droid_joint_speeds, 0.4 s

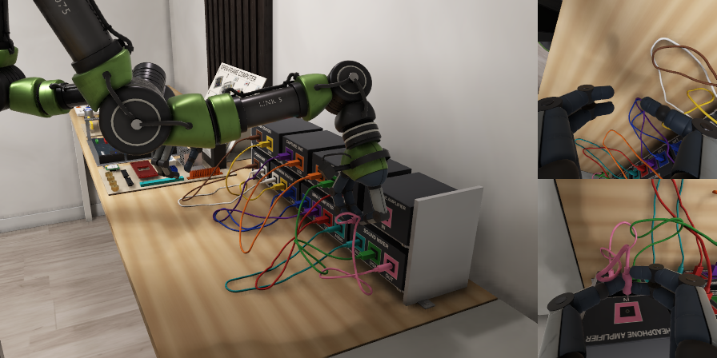R joints 8 18 82 -34 -90 -106, 581 -337 925, 0 9 -100, -9 99 9, 5, tips 0 -11 128, 12 11 131, -12 10 131. L joints -31 -16 115 -34 -77 -118, 384 110 895, 2 -2 -100, 87 49 0, 32, tips 0 25 130, 12 -24 131, -12 -24 131. Torso joints 736. Base. Camera 114 -978 1305, 39 85 -36, 91 -42 0

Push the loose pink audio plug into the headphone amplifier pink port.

[0.00, 0.04, -0.07, 0.00, 0.03, 0.02, 1.00, 0.000, -0.003, 0.003, 0.000, 0.002, 0.002, 0.000, 0.002, 0.002, 0.00, 0.00, 0.00, 0.00, 0.00, 0.00, 0.75, 0.000, 0.000, 0.000, 0.000, 0.000, 0.000, 0.000, 0.000, 0.000, 0.000, 0.000, 0.000, 0.000]
